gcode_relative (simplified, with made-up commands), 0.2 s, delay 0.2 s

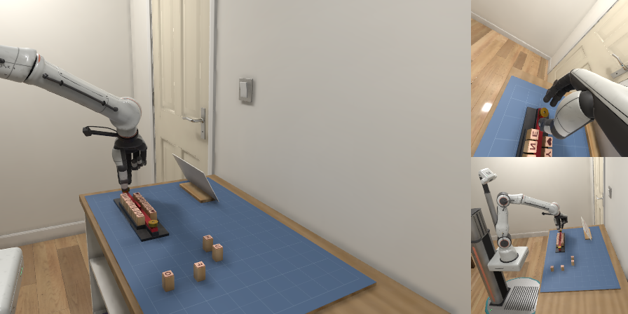R 492 313 80, 1 0 -100, 17 99 0, 41, tips 21 35 176, 34 98 178, 9 98 178, -14 57 94, -31 55 84. Base. Camera 344 -891 489, 41 87 -26, 91 -42 3

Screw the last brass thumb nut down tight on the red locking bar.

G91 G1 X1.7 Y0.4 Z0.3 A0.2 B-0.1 C19.5 S41.7
